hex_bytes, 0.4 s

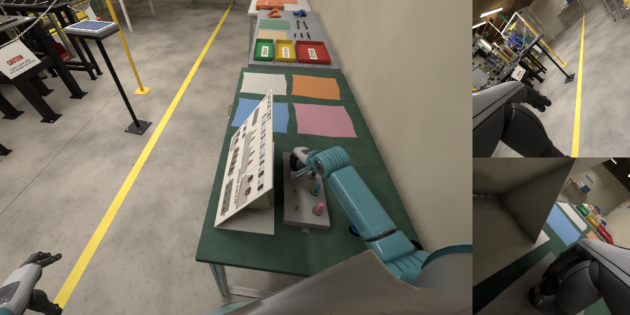R 215 582 452, -1 100 9, -10 -9 99, 25, tips 15 25 124, 21 64 126, 4 66 126. L -416 540 89, -9 98 18, 43 20 -88, 96, tips 15 12 123, 21 -106 124, 4 -106 125. Base. Head -20 49. Camera 1492, 0 75 66, 100 0 0

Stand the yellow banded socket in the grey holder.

7FF8027E7800800800B107E974C81A80488280F7FF85980D800800800800800800000800800800800800800800800800800800800800800
